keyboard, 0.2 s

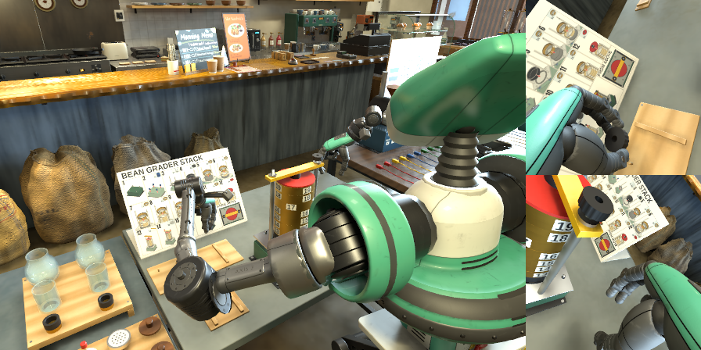R 238 510 1039, 0 100 0, -96 0 27, 45, tips 15 16 124, 24 77 125, 6 77 125, -10 40 66, -21 39 60. L -165 646 909, -1 100 0, -12 0 -99, 24, tips 15 -26 124, 24 -65 126, 6 -66 125, -11 -43 56, -22 -42 51. Base. Camera 790, 1 45 89, 100 -1 0

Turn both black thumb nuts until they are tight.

R> a20 r25 s9 q8 x4 thumb 0 3 0 index 0 -1 0 middle 0 -2 0 L> d24 r39 s5 x15
